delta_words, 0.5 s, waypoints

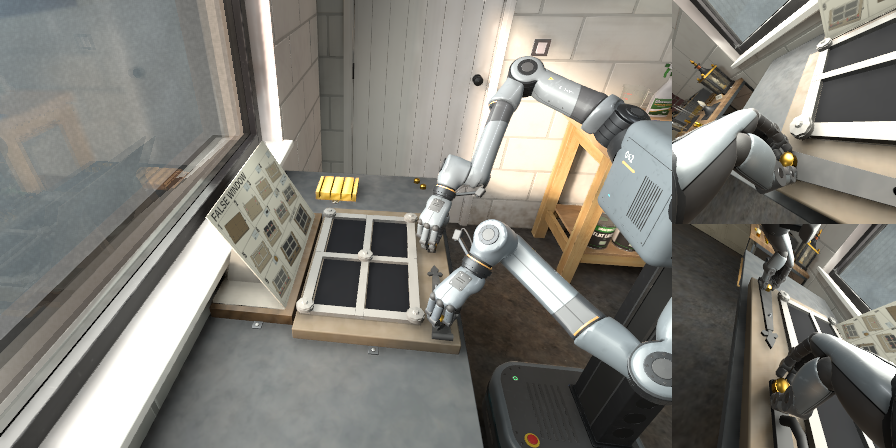R 276 692 894, 0 100 -1, -63 -1 -77, 22, tips 17 25 124, 25 64 125, 6 62 125, -13 40 66. L 238 693 614, -2 100 -1, 81 2 58, 18, tips 17 -28 123, 25 -64 125, 6 -62 124, -13 -40 66. Base. Camera 718, -1 57 82, 100 1 0

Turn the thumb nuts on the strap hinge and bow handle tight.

R left 1 cw 39 close 22t504534487i499485494m500484492r500500496 L right 0 cw 39 close 18t503468488i499517494m500514494r500500495 B500500500
